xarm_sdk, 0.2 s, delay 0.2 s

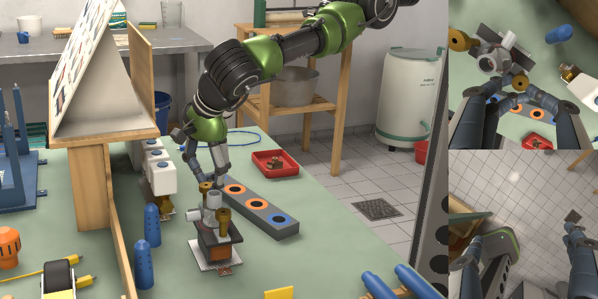R 326 -443 171, 16 -6 -99, -24 -97 2, 126, tips 0 -75 146, 12 74 147, -12 74 147. L 396 574 121, -4 2 -100, 91 -42 -4, 4, tips 0 12 142, 12 -24 148, -12 5 137. Base. Camera 121 1376 548, 27 -88 -39, -96 -29 1
right.set_servo_cartesian([326.5, -443.3, 171.2, 178.6, -9.8, -13.5])
right.set_gripper_position(850)
right.move_thumb(0.0, -74.8, 145.6)
right.move_index(11.5, 73.6, 146.7)
right.move_middle(-11.5, 73.6, 146.7)
left.set_servo_cartesian([396.3, 573.6, 120.9, -177.5, 0.2, 65.2])
left.set_gripper_position(26)
left.move_thumb(0.0, 11.8, 142.3)
left.move_index(11.5, -23.8, 147.7)
left.move_middle(-11.5, 5.5, 137.3)
base.move(0.0, 0.0, 0.0)

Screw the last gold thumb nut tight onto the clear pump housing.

right.set_servo_cartesian([326.7, -441.4, 172.0, 178.6, -9.7, -13.5])
left.set_servo_cartesian([395.5, 574.5, 120.6, -177.7, -0.2, 64.7])
left.set_gripper_position(125)
left.move_thumb(0.0, 22.1, 143.3)
left.move_index(11.5, -31.8, 147.1)
left.move_middle(-11.5, -10.0, 140.6)
base.move(0.0, 0.1, 0.0)
